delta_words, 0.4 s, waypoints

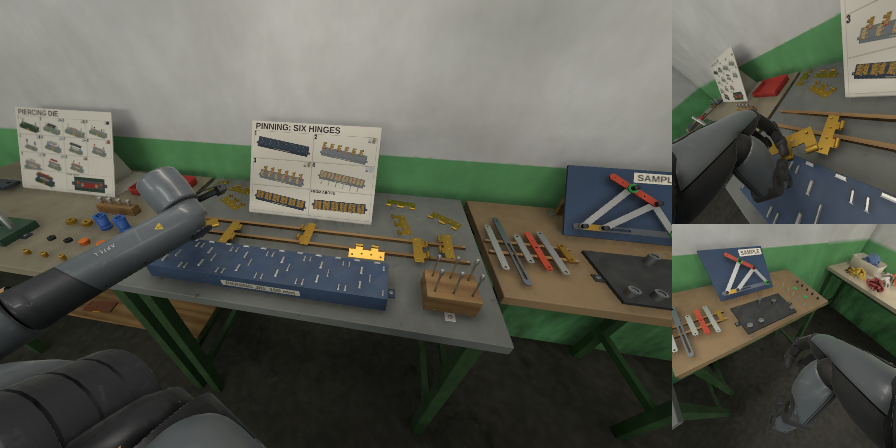R 567 283 109, -36 90 23, 90 28 33, 24, tips 17 19 107, 26 74 109, 6 44 75, -13 41 67. L -356 428 506, 2 100 9, 66 5 -75, 0, tips 17 -37 108, 25 -54 110, 6 -45 63, -13 -42 57. Base. Head 33 39. Camera 525, 0 62 78, 100 0 0

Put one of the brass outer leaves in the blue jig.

R right 0 close 1t500500500i500500500m500500500r500500500 L left 29 down 11 near 14 ccw 22 tipleft 1 open 1t504481489i499518486m500500500r500501501
